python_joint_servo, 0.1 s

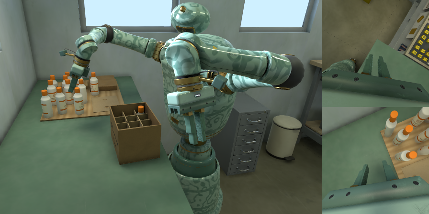R joints 122 39 -103 99 -130 104 -127, 584 -227 205, 35 -18 -92, -44 -90 1, 41. L joints 156 65 -130 97 146 -138 164, 457 487 294, -1 35 -94, 100 0 -1, 16. Torso joints 260. Base. Camera 819 862 617, -50 -75 -43, -84 54 4
right.servo_j([2.121, 0.688, -1.805, 1.736, -2.272, 1.812, -2.220])
right.gripper.move(0.041)
left.servo_j([2.724, 1.126, -2.269, 1.688, 2.543, -2.407, 2.858])
left.gripper.move(0.016)
torso.move(0.260)
base.move(0.000, 0.000, 0.000)

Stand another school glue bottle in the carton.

right.servo_j([2.116, 0.716, -1.837, 1.606, -2.288, 1.772, -2.284])
left.servo_j([2.723, 1.125, -2.269, 1.686, 2.543, -2.407, 2.858])
